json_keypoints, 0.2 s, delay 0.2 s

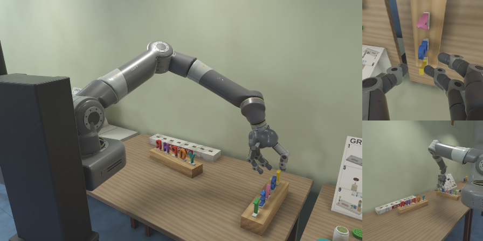R 516 -527 153, 17 -31 -93, 25 93 -26, 32, tips 0 -43 176, 30 39 178, 0 13 178, -30 38 178. Camera -528 -602 680, 86 39 -32, 41 -91 -2
{"arm": {"points": [495.3, -489.8, 265.3, 509.2, -551.3, 160.0, 522.3, -503.1, 146.3], "thumb": [0.0, -42.6, 175.8], "index": [30.3, 38.6, 177.9], "middle": [0.0, 12.5, 178.4], "ring": [-30.3, 38.4, 177.9]}}

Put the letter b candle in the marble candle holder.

{"arm": {"points": [495.2, -488.7, 230.9, 509.0, -550.2, 125.6, 522.3, -502.1, 111.9], "thumb": [0.0, -43.3, 176.0], "index": [30.3, 39.3, 178.3], "middle": [0.0, 12.3, 178.3], "ring": [-30.3, 38.8, 178.3]}}
